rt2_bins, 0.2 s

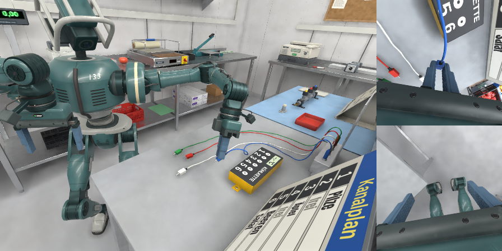R 416 8 144, 0 0 -100, 0 -100 0, 110. L 435 489 88, 30 -20 -93, 94 -8 32, 14. Base. Camera 889 270 465, -85 19 -49, 19 98 6

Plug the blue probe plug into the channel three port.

0 128 128 128 128 128 128 0 123 141 131 151 123 111 254 128 128 128
